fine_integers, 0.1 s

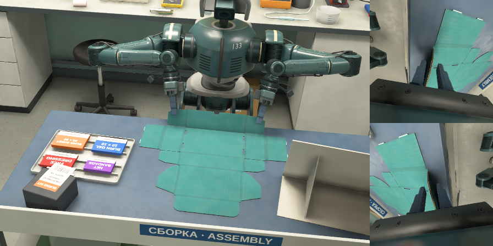R 368 -163 54, 41 16 -90, -91 2 -42, 26. L 380 164 53, 42 -19 -89, 90 -4 43, 26. Base. Camera 1802 -17 1013, -82 -6 -57, -10 99 3
36768,-16312,5423,-19273,19064,-2597,2610,38040,16426,5335,19778,18287,2516,2565,0,0,0

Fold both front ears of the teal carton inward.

36948,-16386,5131,-19271,19000,-2676,20,38180,16393,4985,19792,18290,2601,0,9,-2,0
